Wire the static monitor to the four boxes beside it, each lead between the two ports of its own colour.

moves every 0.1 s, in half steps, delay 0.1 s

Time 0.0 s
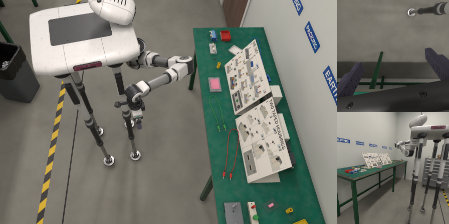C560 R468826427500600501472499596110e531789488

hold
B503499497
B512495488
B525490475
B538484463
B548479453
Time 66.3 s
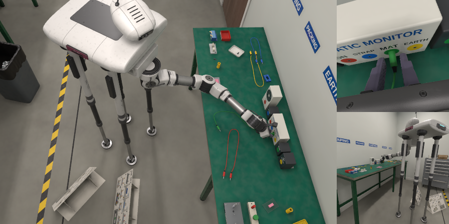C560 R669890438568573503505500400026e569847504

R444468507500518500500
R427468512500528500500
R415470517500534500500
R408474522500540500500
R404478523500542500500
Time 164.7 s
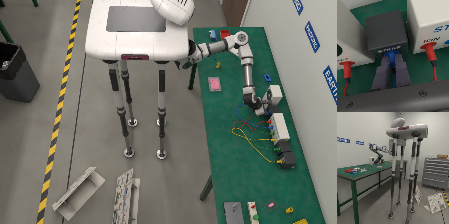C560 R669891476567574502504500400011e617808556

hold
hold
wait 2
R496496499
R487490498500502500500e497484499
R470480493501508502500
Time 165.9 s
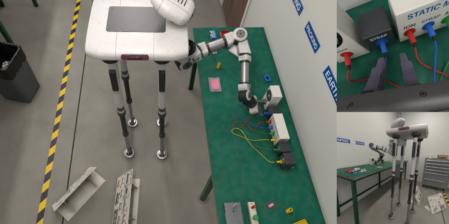C560 R655882470565576491486500401026e615799558

R416468446503538508500e496486499
R415470442503538508500e502506499
R415472442503538508500e504508494
R417474441504538507500e504492475
R416474439504538507500e504482469
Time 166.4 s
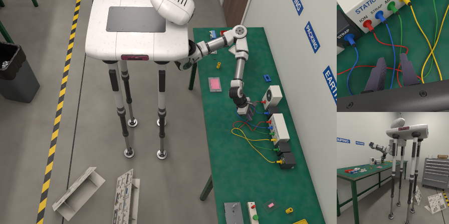C560 R636874457555580475458500409026e614798557

R416474438504538507500e504480463
R414476438504538507500e511504465
R414476440504536507500e516524461
R414478438504536507500e516520454
R416478439506536504500
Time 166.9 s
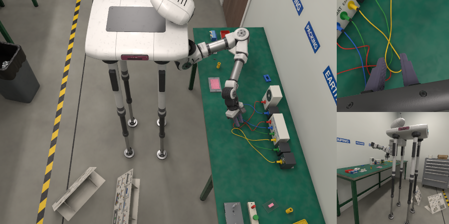C560 R614868442540584463431501428026e617797548

R420478443506534504500
R428480448503526503500
R444484458503518503500
R461488471501510502500
R478492484501506502500
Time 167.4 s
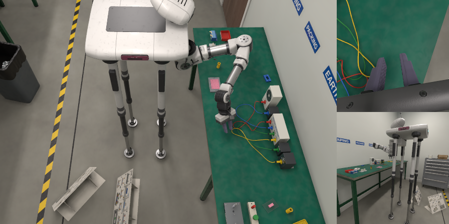C560 R596863429527586458415501447026e618796534

hold
R497500499
hold
hold
B498499497
B493497488
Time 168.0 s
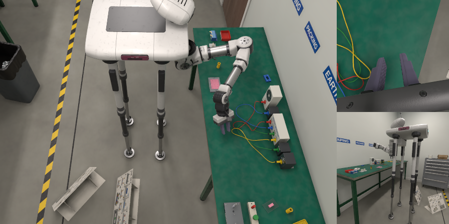C560 R593862427525587457414500450026e618796532

B485495473
B476492458
B469490446
B463488436
B458488429
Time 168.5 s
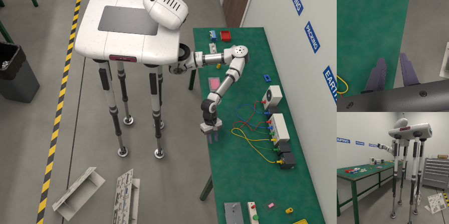C560 R569862409520587454408500461026e609796514

B455487424
B455487423
B457487424
B459488429
B464489437
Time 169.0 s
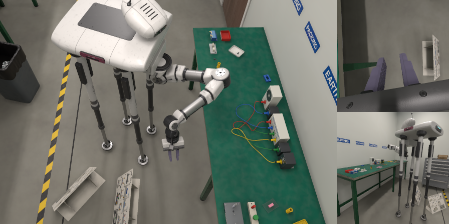C560 R506862381506587451401500489026e572796467

B470491448
R503500500 B477493460
B485495474
B494498488
hold
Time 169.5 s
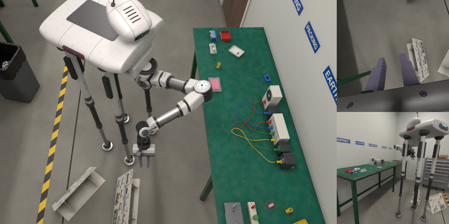C560 R476862375500587450400501501026e553796451

hold
hold
hold
hold
hold
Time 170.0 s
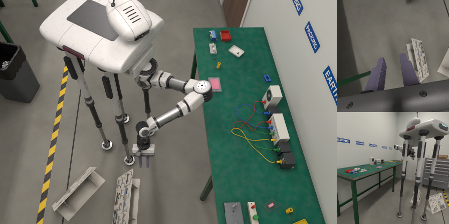C560 R478862375500587450400500501026e553796452

hold
R500508500e500508500
R500524500e500524500
R500542500e500540500
R500554500e501550498
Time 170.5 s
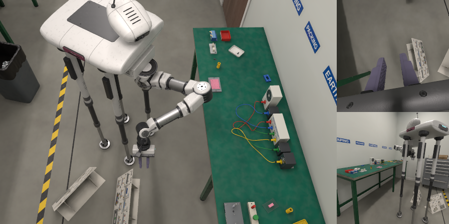C560 R477865375500587450400500501026e553798452

R500554500e500550497
R500550500e501548498
R500542500e500542500
R500540500e500540500
R500538500e500538500
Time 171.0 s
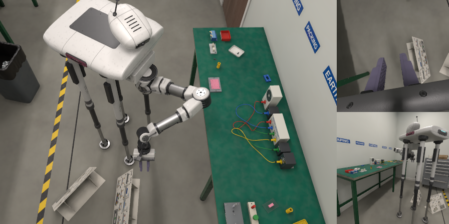C560 R477878375500587450400500501026e553810451

R500534500e499536502
R500522500e499528504
hold
hold
hold
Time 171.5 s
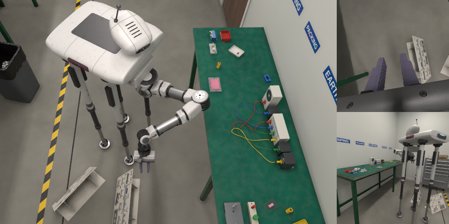C560 R477883375500587450400500501026e553817452

R500502500
hold
R497502500500500500524
R488504505
R477510512500500503500
R460524519499500507500
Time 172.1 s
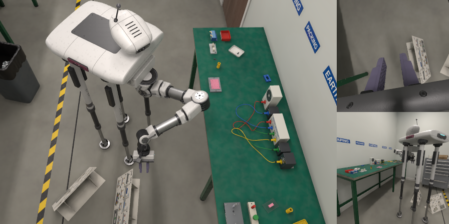C560 R475884376499587450400500501026e553817450

R448544521500500513500
R441570523500500521500
R444590523501500527500
R452602519501500530500
R460608516500500531500
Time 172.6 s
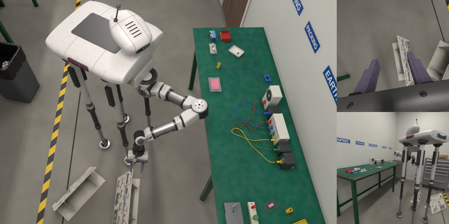C560 R463899381486586450401484501050e553829446

R468612512500500534500
R472614511500500534500e514624536
R477614509500500531500e507614541
R478614507499502526500e500608540
R484614507499502520500e492602538
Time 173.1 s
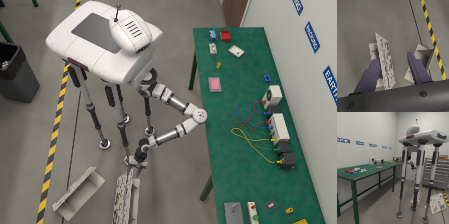C560 R454930384461578450410456501050e556864453

R486616507500500513500e484594531
R489616507e478584523
R489618507500500503500e471586522
R490618505e463602540
R492618506e455612556
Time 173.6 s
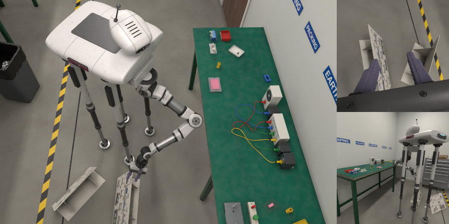C560 R451956386456575450414450502050e552882458

R491616508e447606560
R492616506e442592553
R492618506501500498500e437586552
R493618505e433580548
R492618506e430572542
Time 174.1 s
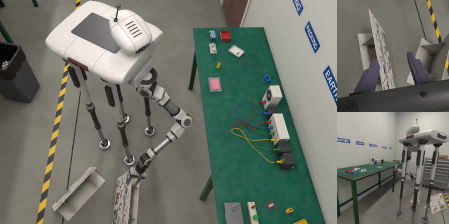C560 R448986387456575451413450502050e539907472

R493616505e433556527
R493616505e433548514
R496614505e435540502
R497604503e436536498
R499586502
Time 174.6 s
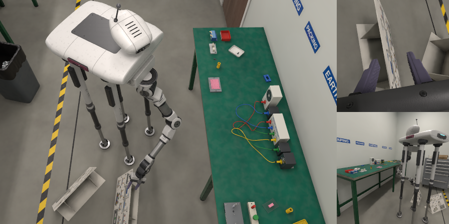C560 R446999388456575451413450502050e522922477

R500560500500498500500
R501538498
R501518498
hold
hold
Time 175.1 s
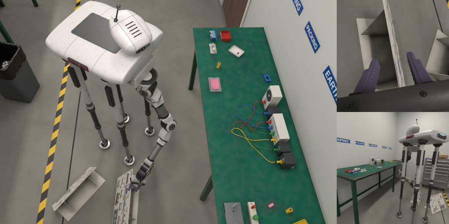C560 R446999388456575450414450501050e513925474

R500500500500500500480
R495506496
R492512491
R483522483
R478532476
R475538474
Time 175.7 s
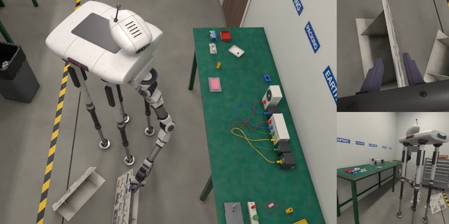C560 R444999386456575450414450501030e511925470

R477536472
R483528477
R487518484
R494508492
hold
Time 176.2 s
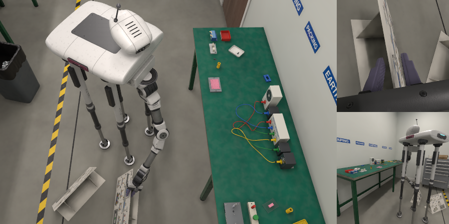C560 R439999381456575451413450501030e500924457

hold
R501500498500500500470
hold
hold
R499500502
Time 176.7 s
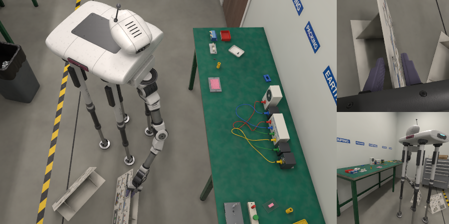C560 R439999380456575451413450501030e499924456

hold
hold
hold
R501500498500500500500
hold
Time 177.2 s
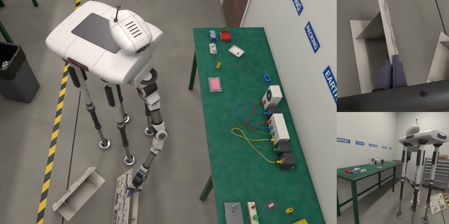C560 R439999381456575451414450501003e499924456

hold
hold
R500488503
R500474503
R504446498
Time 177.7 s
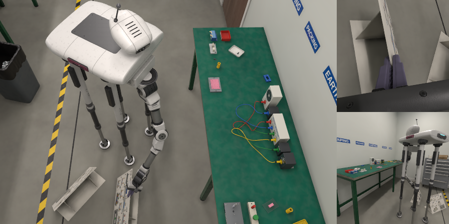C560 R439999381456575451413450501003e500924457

R510422495e553504555
R516400487499500502500e565492547
R520388483499502502500
R525384477
R529384472497504503500
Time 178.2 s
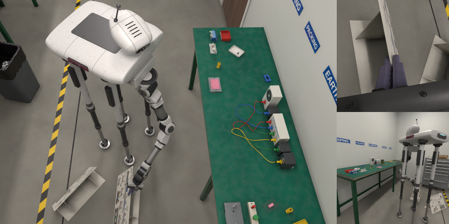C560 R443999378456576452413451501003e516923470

R532386469497508503500e572452480
R534388466497508503500e574442469
R538390464499508502500e568440466
R540390463499508502500e560440470
R541390461497508500500e556434469
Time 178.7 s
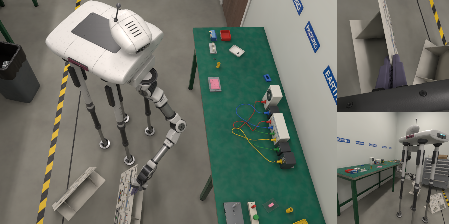C560 R452986370453576455413450507003e533909463

R541390458496508502500e552432470
R542390460499508502500
R542390460499508502500
R542392460497508500500
R542392460496508502500
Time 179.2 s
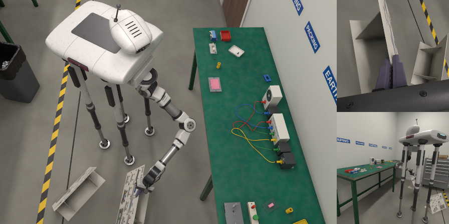C560 R463959360449576459414450513003e545891455

R545392460499506502500
R545392460499506502500
R545392460499508502500
R545394460497508500500
R545394460497508500500
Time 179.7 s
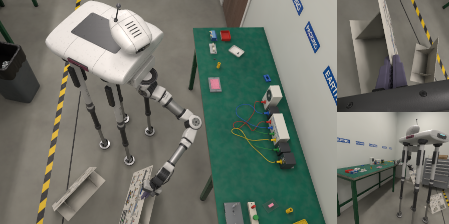C560 R474933350446576463416450520003e550876450

R545394460497506500500
R544392461499506502500
R544392461499506502500
R545392462499508502500
R547392464496508502500
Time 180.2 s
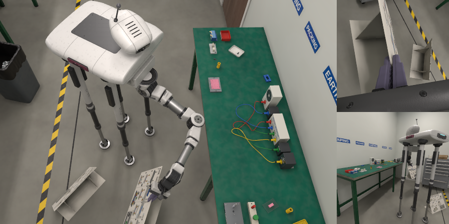C560 R485906340444576466417450525003e551863444

R545392465496508502500
R547394466499506502500
R549392468499506502500
R550392469499506502500
R550392472497506500500
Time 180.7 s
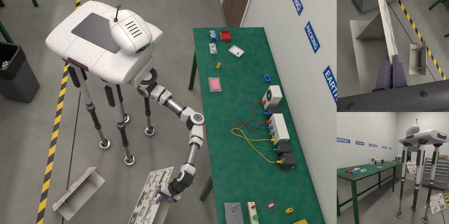C560 R496882332442575470419450531003e549852438

R549392473499504502500
R552392476499502502500
R555392481499502502500
R557394488
R558396497
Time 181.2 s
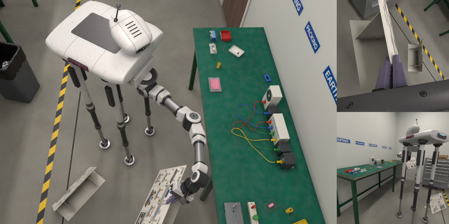C560 R510856326440575473421450535003e541835429

R561404512
R565410529
R568422550
R566432567
R567444581
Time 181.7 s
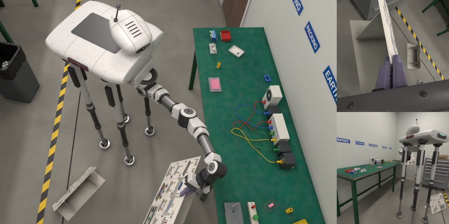C560 R527831332440575472421450535003e537819430

R565452590
R562460597
R559466600
R556470603
R555474605
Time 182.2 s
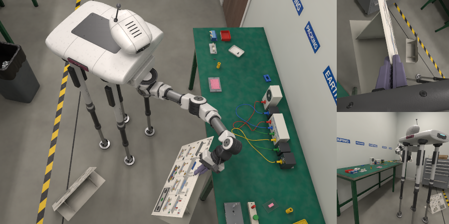C560 R542821353440575472421450535003e550818446

R555478608
R555482608500500500500
R553482608e531500587
R551482607e524492586
R546484597e517490575
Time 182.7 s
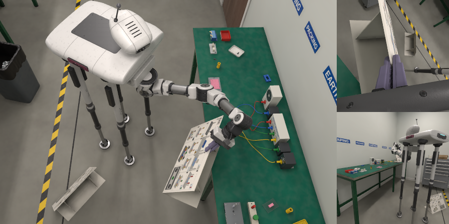C560 R557815383441575471420450535003e562818472

R541486582e509486566
R529490559e503482552
R520492538e500484534
R510496519
hold
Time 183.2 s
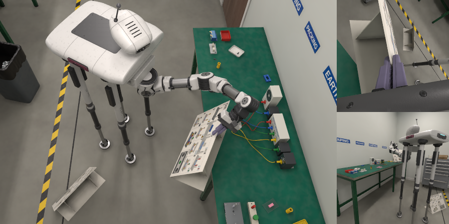C560 R564812398440575471421450535003e563815483

hold
hold
hold
B501503502
B501507504
B502512508
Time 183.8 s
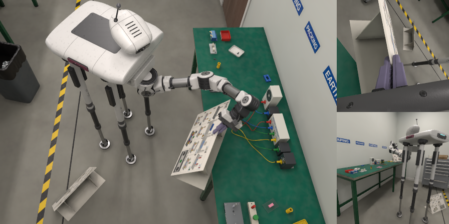C560 R565812399441575471420450535003e563815484

R500498503500500503500 B502517511
B503523515
B503528517
B503532520
B504535522
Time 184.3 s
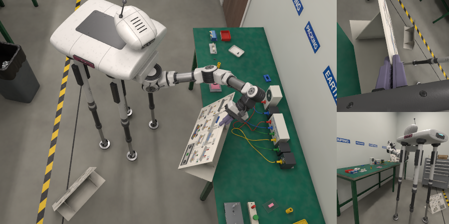C560 R576812413441575469419450531003e570815497

B504538524
B505541526
B504544528
B505545529
B505546529
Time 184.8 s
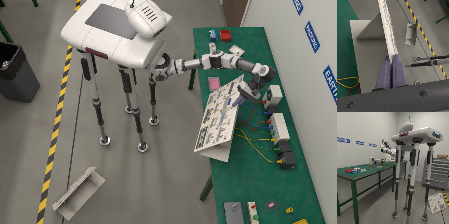C560 R599812446445575464417450523003e586815533

B505547530
B505547530
B505546529
B504544528
B504542527
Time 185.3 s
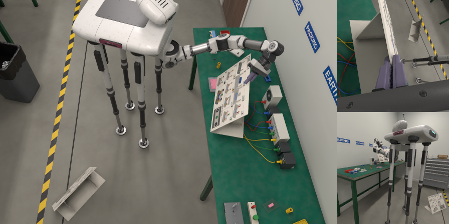C560 R620812483449575458415450515003e598815568

B504540526
B504537523
B504533521
B504529518
B503524516
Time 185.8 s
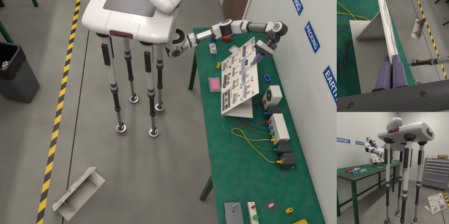C560 R632812512452575454414450508003e604815592

B502520513
B501515510
B501510506
hold
hold
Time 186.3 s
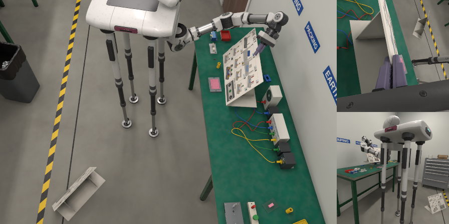C560 R638812529454575452414450505003e606815607

hold
hold
hold
hold
R500498500
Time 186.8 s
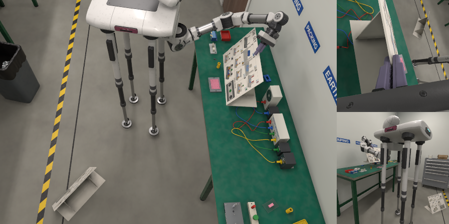C560 R638812529454575452414450504003e606815607

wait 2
R503504501
R506510503
R512522505
R516530505
R519542506
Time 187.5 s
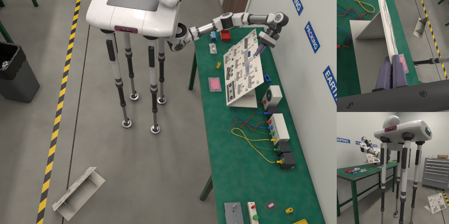C560 R640816529454575452414450505003e607816607

R521548505
R518552504e501518513
R515552503e496508518
R509548504
R506542503
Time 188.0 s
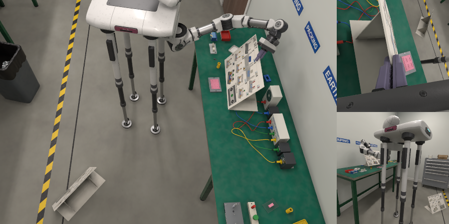C560 R644829530454575452414450505003e608822611

R504530500
R503518501
hold
R501502502
hold
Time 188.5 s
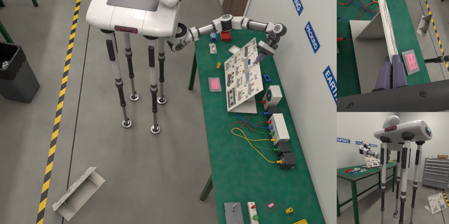C560 R645834530454575452414450505003e608824612

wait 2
R500498500500498500500
hold
R500500500
R500504500
R500508500
R501510502
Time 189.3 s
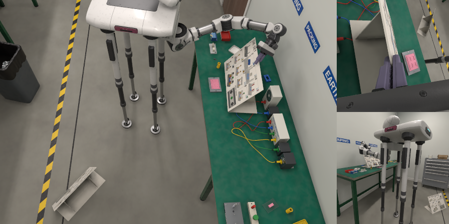C560 R645835530454575452414450504003e608825612

R500510500
R500510500
R500510500
R498510501
R498510501
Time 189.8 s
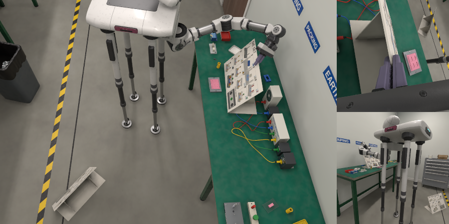C560 R645838530454575452413450504003e608826613

R500498500
hold
hold
hold
hold
hold
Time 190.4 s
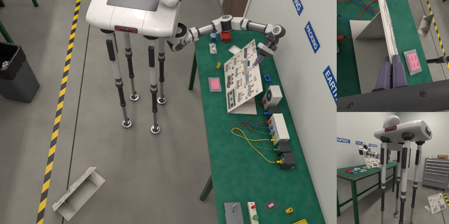C560 R645838530454575452414450504003e608827614

R500500500501500502523
R499502498502500499500
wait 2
R500502500501500502500
R500500500
R500498500500500500524
